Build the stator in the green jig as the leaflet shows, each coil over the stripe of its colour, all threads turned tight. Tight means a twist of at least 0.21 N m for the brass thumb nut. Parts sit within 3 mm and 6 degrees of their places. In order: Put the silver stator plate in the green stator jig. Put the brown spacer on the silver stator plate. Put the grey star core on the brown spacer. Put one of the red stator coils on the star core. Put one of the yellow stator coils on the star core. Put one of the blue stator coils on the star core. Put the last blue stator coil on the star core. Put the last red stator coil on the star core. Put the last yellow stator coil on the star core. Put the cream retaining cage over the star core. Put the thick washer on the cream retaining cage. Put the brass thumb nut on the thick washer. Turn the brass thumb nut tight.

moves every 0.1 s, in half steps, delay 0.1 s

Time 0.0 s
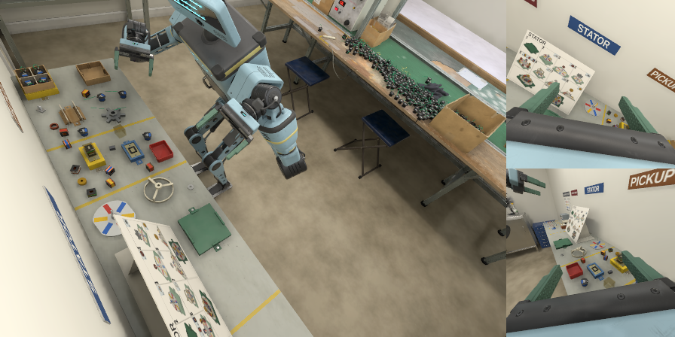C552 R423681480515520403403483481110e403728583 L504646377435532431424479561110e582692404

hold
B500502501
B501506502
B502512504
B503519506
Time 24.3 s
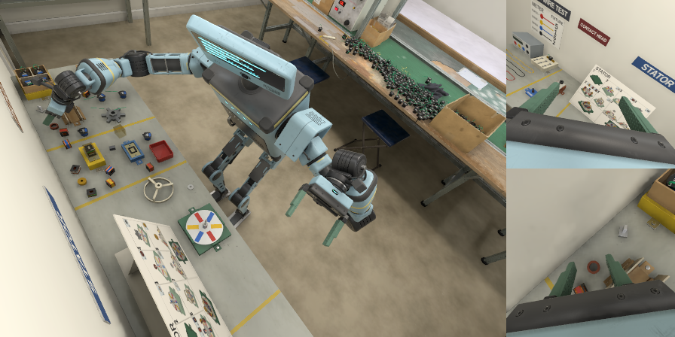C552 R346729447443582493488500599055e417698515 L567646318448532421415479548110e640692358

R502532499
R502540499
R500540500502500499500
R500534500
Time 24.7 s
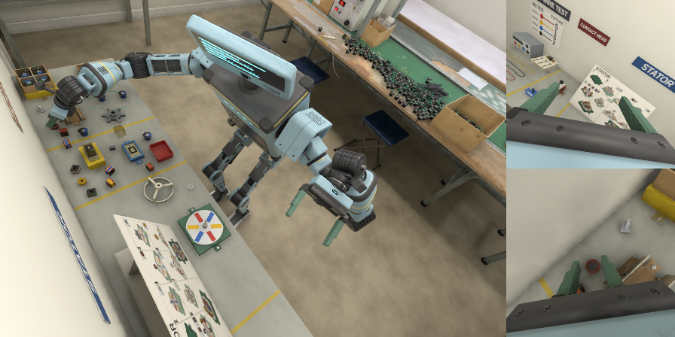C552 R347735447443582493488500599039e418700516 L567646318448532421415479548110e640692358

R502522499
R501510502
hold
hold
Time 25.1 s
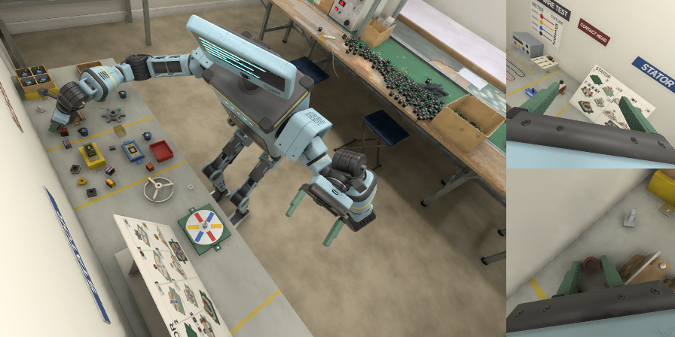C552 R347740447443582493488500599039e419702515 L567646318448532421415479548110e640692358

R500500500500500500461
hold
hold
hold
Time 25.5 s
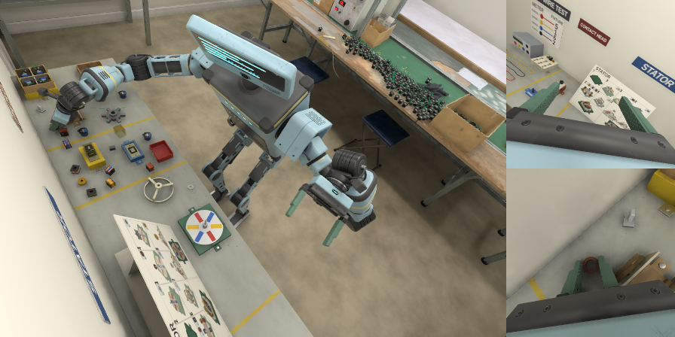C552 R347740447443582493488500599029e419702515 L567646318448532421415479548110e640692358

R500498500
R500488500
R500476500
R500462500
R500452500
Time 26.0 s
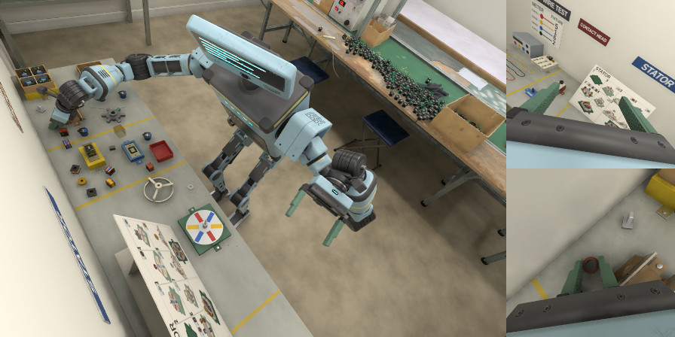C552 R347738447443582493488500599029e418701515 L567646318448532421415479548110e640692358

R499458498
R499472498
R500486500
R500494500
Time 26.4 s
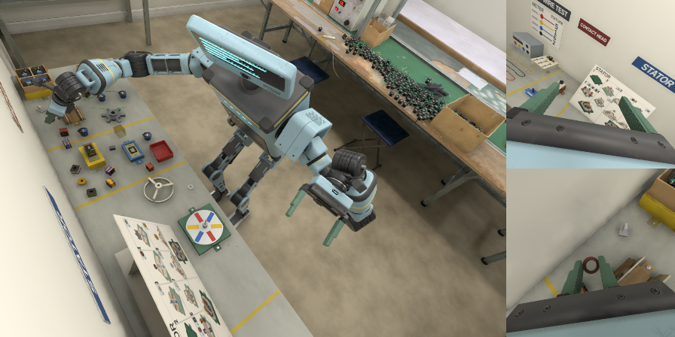C552 R347729447443582493488500599029e417698515 L567646318448532421415479548110e640692358

hold
R500498500
hold
R500500500
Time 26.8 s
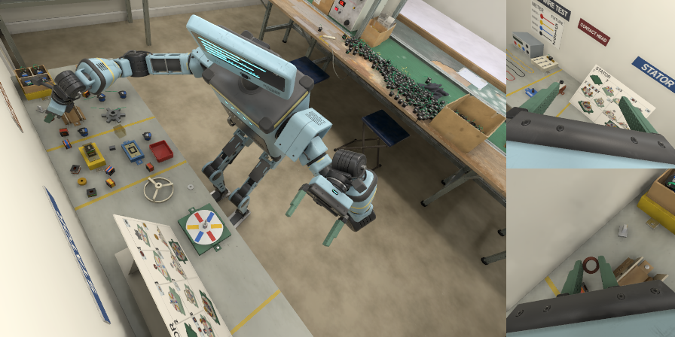C552 R347728447443582493488500599029e417698515 L567646318448532421415479548110e640692358

R500500500
R507492497
R518482491500496500500
R539474479500490500500
R560472469500484500500
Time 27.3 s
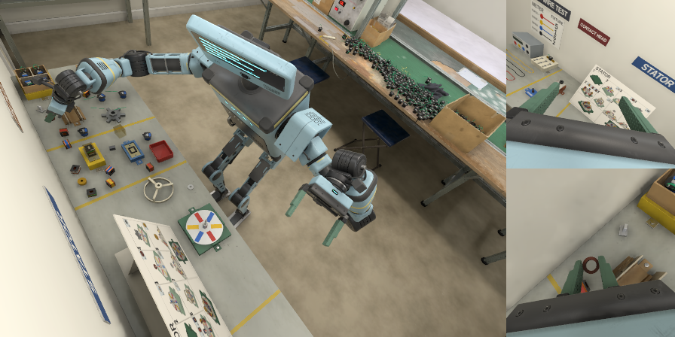C552 R348726446443582493487500599029e417697515 L567646318448532421415479548110e640692358

R578470460500480500500
R589472455500478500500
R592474451502476499500e498494492
R592478451501476497500
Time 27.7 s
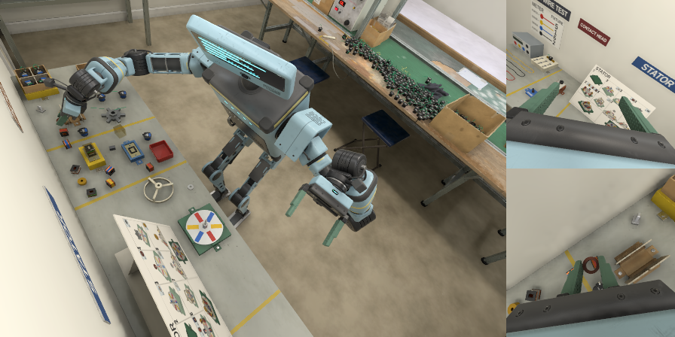C552 R365720437445582484473500596029e417697516 L567646318448532421415479548110e640692358

R592480451499476498500
R594484450499476498500
R592484451502476499500
R593486448502476499500
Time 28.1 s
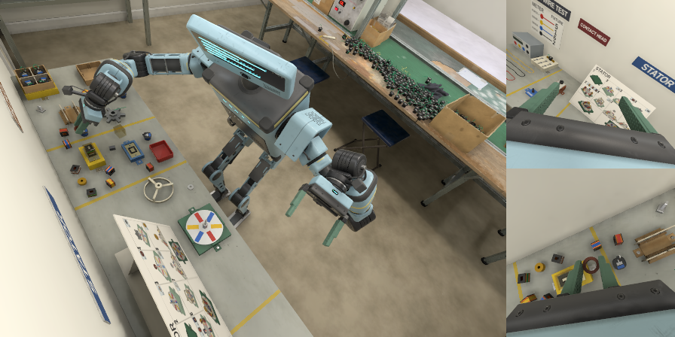C552 R385715426449582475455500590029e417697512 L567646318448532421415479548110e640692358

R590490447500474500500
R593494448500474500500
R593496448499474498500
R592496447499474498500
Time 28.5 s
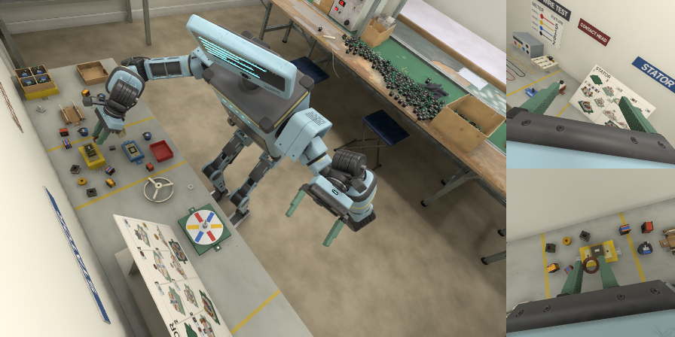C552 R405713415454582466439499579029e418699502 L567646318448533421415479548110e640692358

R590496447500474500500
R590498447500474500500
R592500447500474500500e514500442
R592504447500474500500
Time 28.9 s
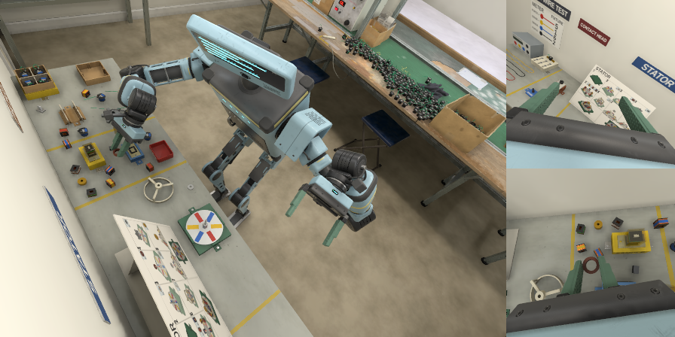C552 R426712403463582458424499566029e420700490 L567646318448532421415479548110e640692358

R592502447498474501500
R592504447500474500500
R591504445500474500500
R591504445499474498500
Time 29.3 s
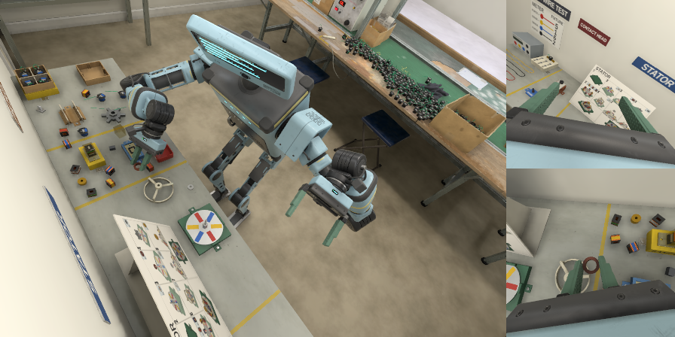C552 R446713390471582451413499549029e425701476 L567646318448533421415479548110e640692358

R589506446499474498500
R592508447500474500500
R592506447498474501500
R591506445498472501500
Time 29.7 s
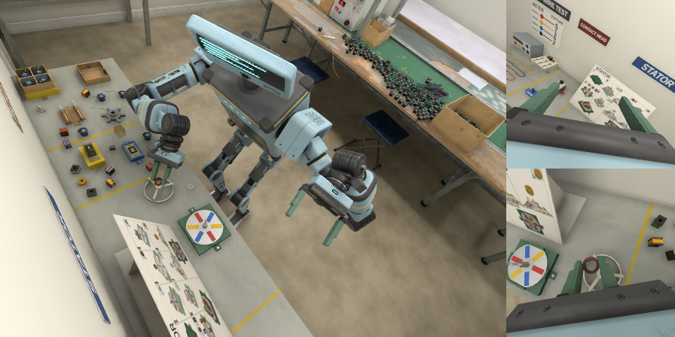C552 R466714378482582446405499531029e433701462 L567646318448533421415479548110e640692358

R588508444500472500500
R591508445499474498500
R591508445499474498500
R587510447500474500500
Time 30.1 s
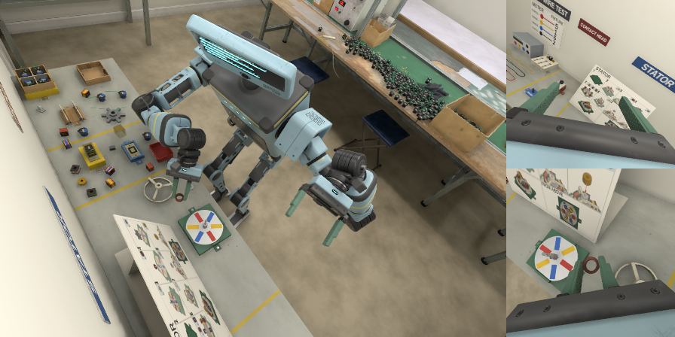C552 R486716365493582443401499511029e443700450 L567646318448533421415479548110e640692358

R578508454500478500500
R567506459500480500500
R551504468497484499500
R536504478497490499500
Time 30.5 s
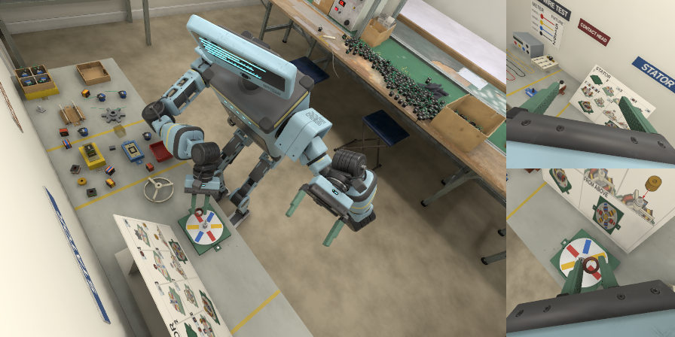C552 R503718354503583444400499493029e455698441 L567646318448533421415479548110e640692358

R521504488500494500500
R512502492
hold
hold
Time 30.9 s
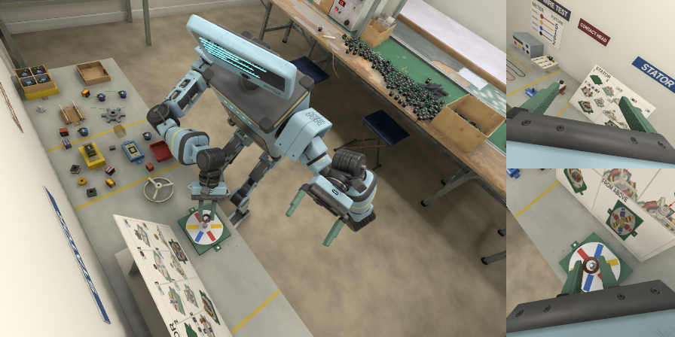C552 R509719351506582443401499488029e459697438 L567646318448532421415479548110e640692358

hold
hold
hold
R498510501500498500500
R498524501
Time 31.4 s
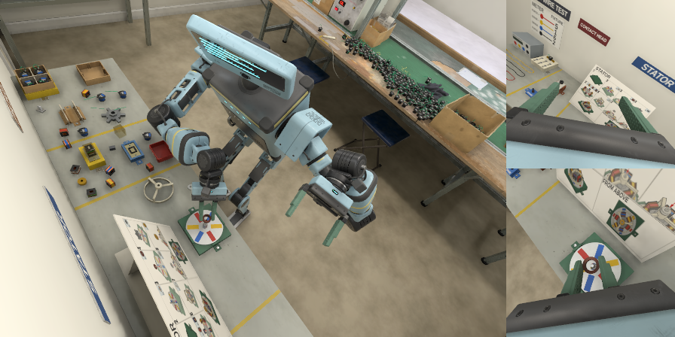C552 R509719351506582443401499488029e459697438 L567646318448532421415479548110e640692358

R498536501
R500540500
R500540500
R500536500
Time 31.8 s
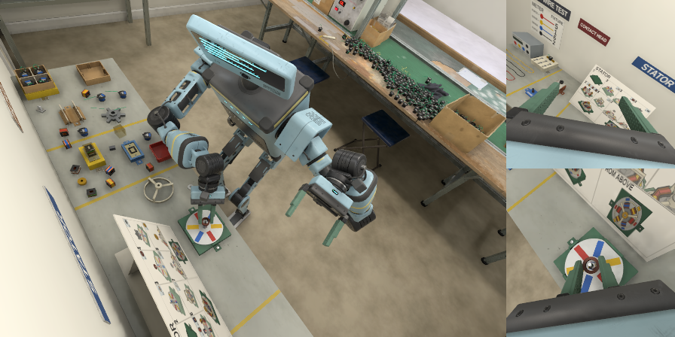C552 R509726351507582444401499487029e459701440 L567646318448532421415479548110e640692358

R500530500
R500524500
R500522500
R500520500
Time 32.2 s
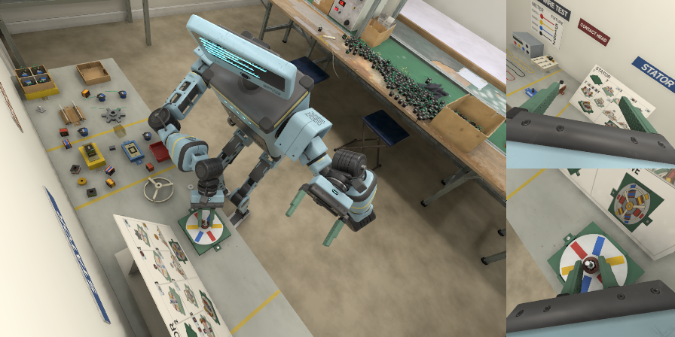C552 R509733351507582443401499487029e459705441 L567646318448532421415479548110e640692358

R500514500
R499506498
hold
hold
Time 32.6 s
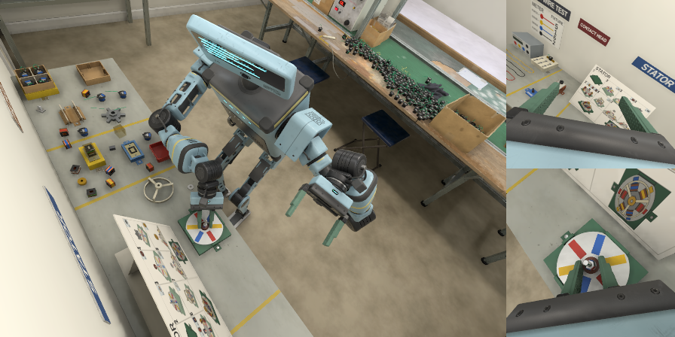C552 R509735351507582444401499487029e459706441 L567646318448532421415479548110e640692358

hold
R500502500500500500510
hold
hold
hold
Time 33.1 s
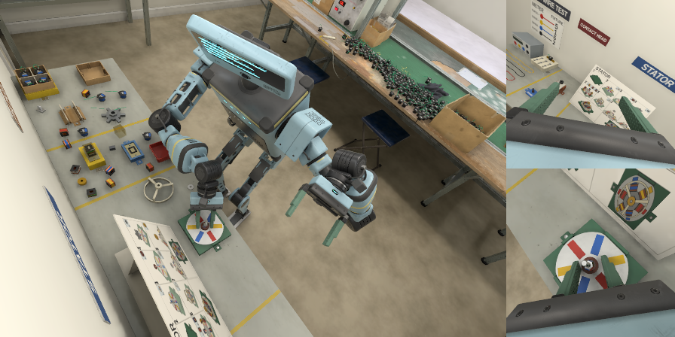C552 R509735351507582443401499487039e459706441 L567646318448532421415479548110e640692358

R501494502
R501482502
R499460498
R500436500
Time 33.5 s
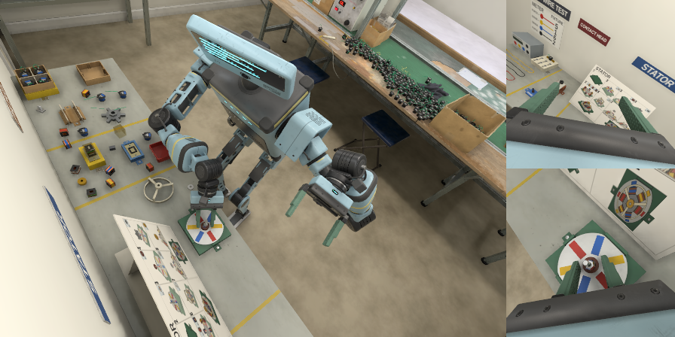C552 R509733351507582443401499487039e459705441 L567646318448532421415479548110e640692358

R496430520502502499500
R489442554502508499500
R477466582503514501500
R471486596503518501500
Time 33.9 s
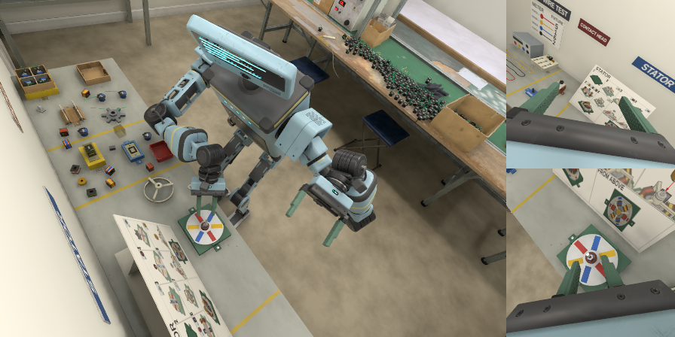C552 R507719359505583444400500491039e456700441 L567646318448532421415479548110e640692358

R459494595502522499500
R444490587502526499500
R438488574502526499509e451494541
R440486565502528499500e449466536
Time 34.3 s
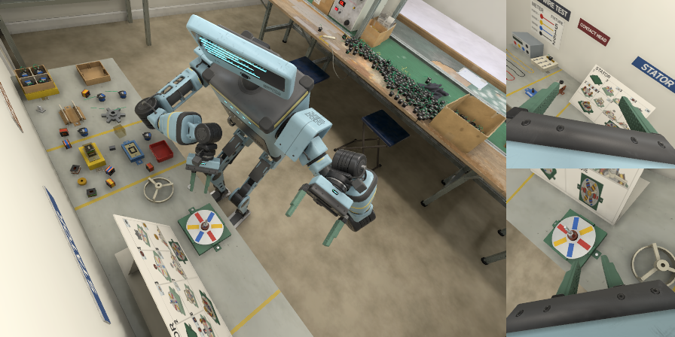C552 R497716379495583444400500508039e445702450 L567646318448532421415479548110e640692358

R454488551501526502515e454454529
R466490539501520502500e466456521
R479494526502514499500e477468513
R487496515502508499500
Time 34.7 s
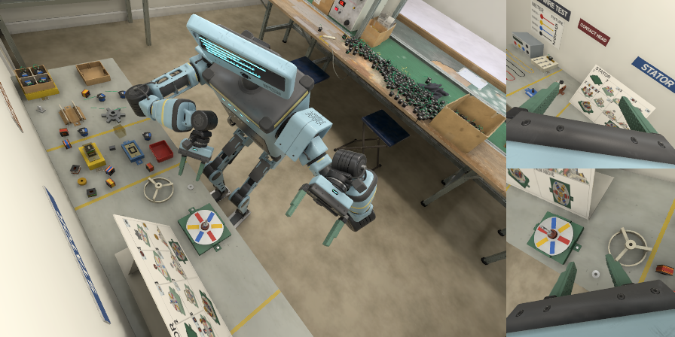C552 R488714389486583446403500525055e435695457 L567646318448532421415479548110e639692358

R495498507
hold
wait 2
B499503501
B499508503
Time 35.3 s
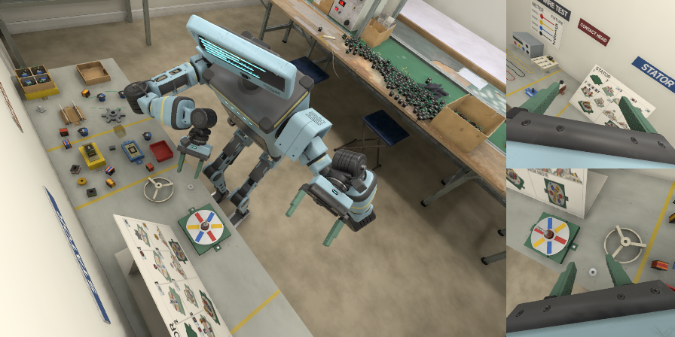C552 R487713390485583447404500527055e434693458 L567646318448532421415479548110e640692358

B498514505
B496520507
B495525508
R503500501500502500500 B495529509
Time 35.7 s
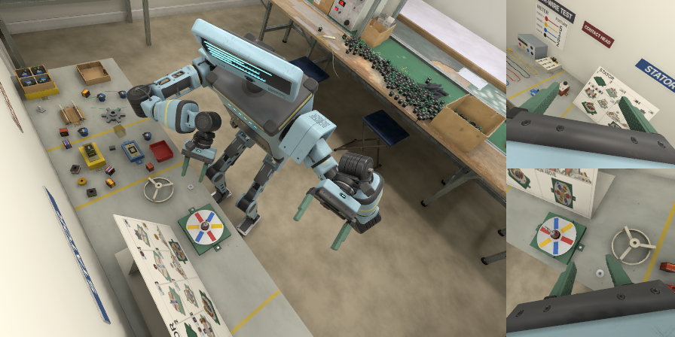C552 R493714386486583446403500526055e439693453 L574646315449533420414479547110e646692356

B494532511
B494534512
B494534512
B494534511
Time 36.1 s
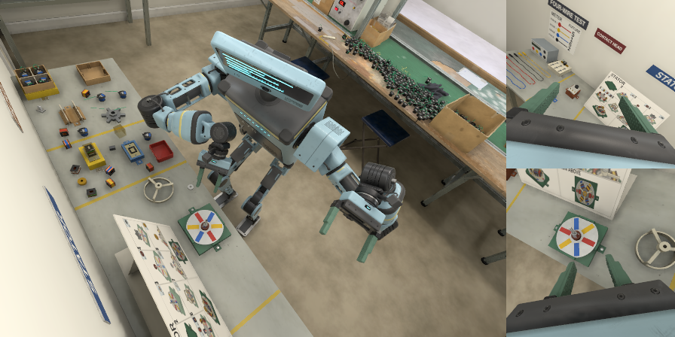C552 R508714377487583446403500523055e452693441 L591646308452533419413479544110e662692351

B494534511
B494532511
B494529510
B495525508
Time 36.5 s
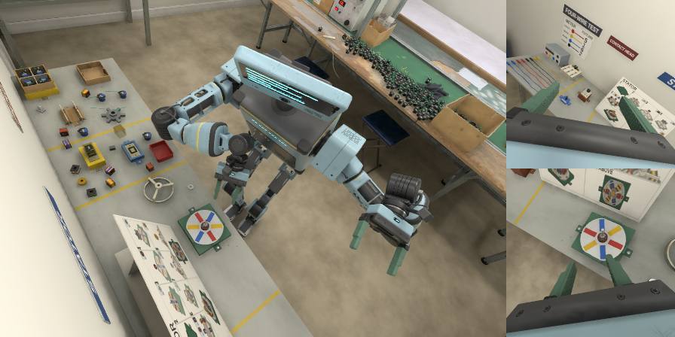C552 R525714367489583446402500520055e466693429 L610646301454533417411479541110e679692346

B497520507
B498514505
B498509503
R498500501
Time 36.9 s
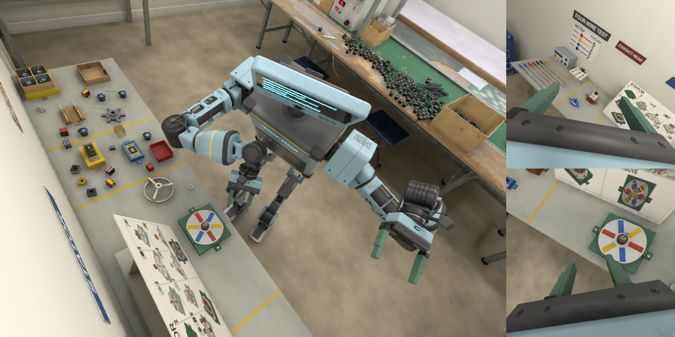C552 R535714361490583445402500518055e475693422 L622646297456532416410479539110e690692344

hold
hold
hold
hold
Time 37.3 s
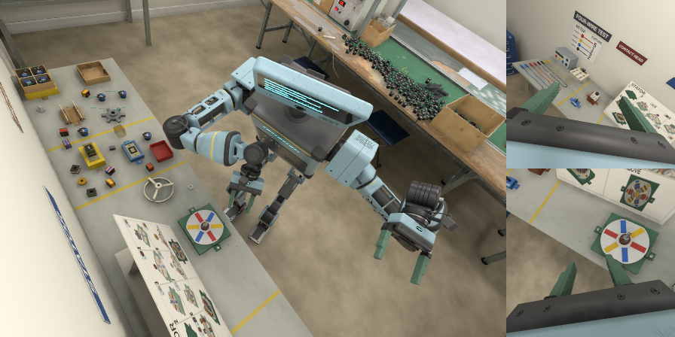C552 R536714361490583445402500518055e476693422 L623646297456532416410479539110e691692344

hold
hold
hold
R489502506500502500500e488486509
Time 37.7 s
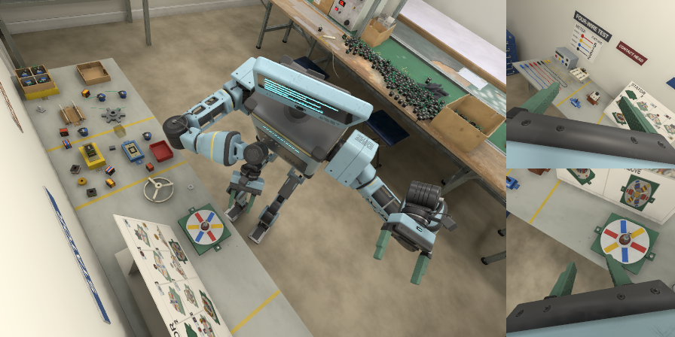C552 R536714361490583445402500518055e476693422 L623646297456532416410479539110e691692344

R475504513500506500500e473474520
R451506524500512500500e462484537
R431510533502516499500e455500552
R416512543502518499500
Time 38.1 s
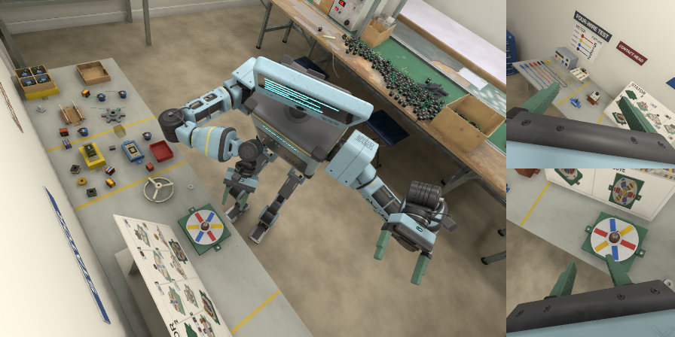C552 R528715365487583446403500524055e471689426 L623646297456532416410479539110e691692344

R407514548500522500500
R406514551500524500500
R408512552502524499500
R408512552502524499500
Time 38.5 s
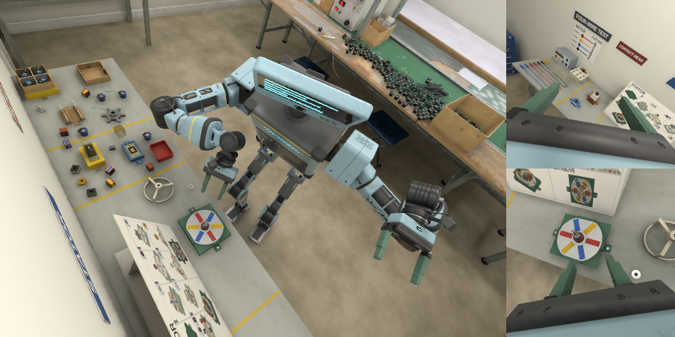C552 R508718376478583449408500540055e460692443 L623646297456532416410479539110e691692344

R409512554500524500500e468494594
R410512556501524502500e471490597
R410510558503524501500
R413510559502524499500
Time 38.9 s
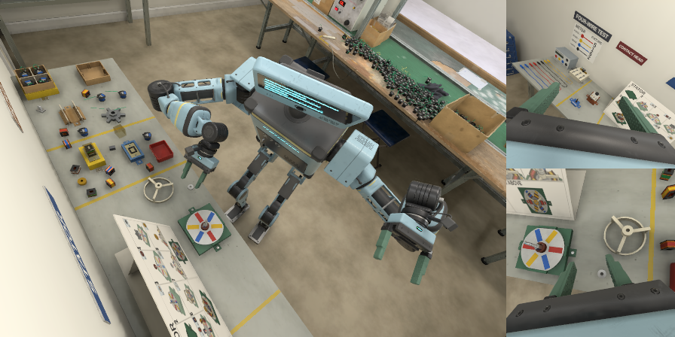C552 R488720388469584455417500556055e453691464 L623646297456532416410479539110e691692344

R414510561502526499500
R414508563502526499500
R416506567502526499500
R416506568500528500500
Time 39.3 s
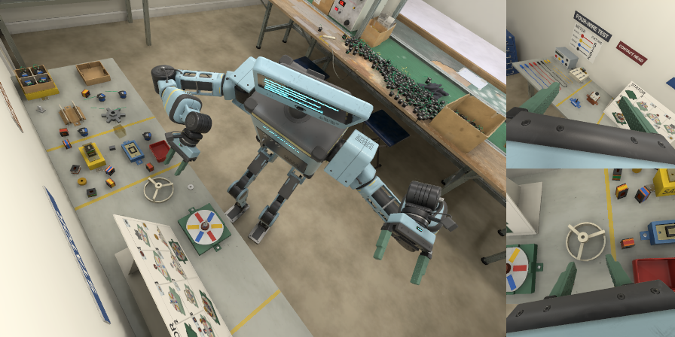C552 R469722402462585462429500571055e452689486 L623646297456532416410479539110e691692344

R419504570500530500500
R422504573502530499500
R425502574502528499500
R425502576500528500500
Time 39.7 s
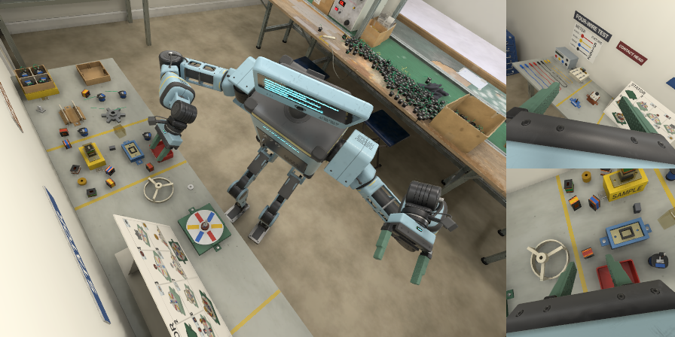C552 R451723418455585472447500585055e455684505 L623646297456532416410479539110e691692344

R425502576500530500500
R423502577501530497500
R425502576501530497500
R425502576502532499500
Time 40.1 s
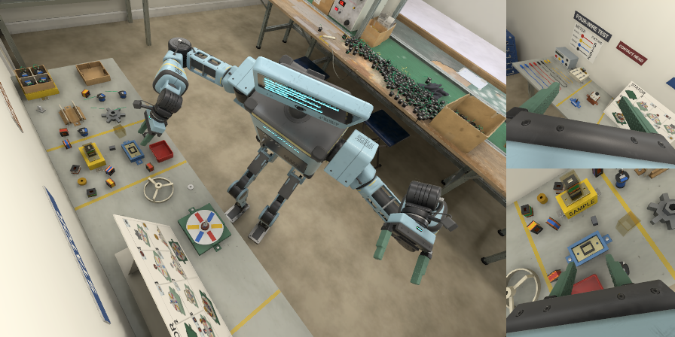C552 R435723436451586483467500595055e461677521 L623646297456532416410479539110e691692344

R425502576500532500500
R425502576500532500500
R426502578502532499500
R425502576501534497500
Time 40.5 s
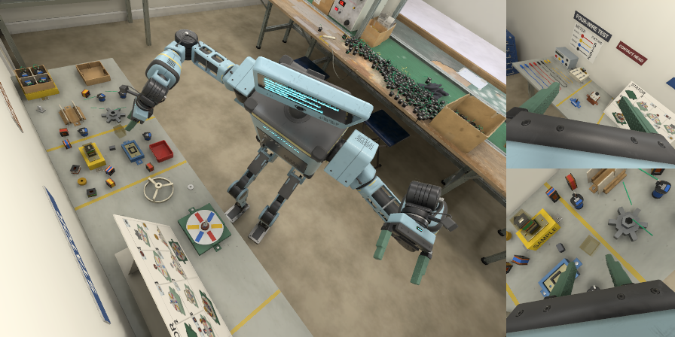C552 R418724453449586496492500600055e466672529 L623646297456532416410479539110e691692344

R426502573499534498500e506500511
R433502567500530500500
R444500556500526500500
R458502543500520500500
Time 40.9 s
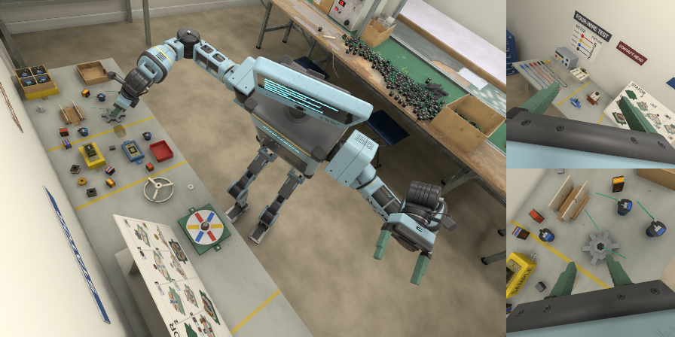C552 R403724469451587508516500599055e468671531 L623646297456532416410479539110e691692344

R470502530500514500500
R481500519500508500500
R489500510
R497500503501502502500
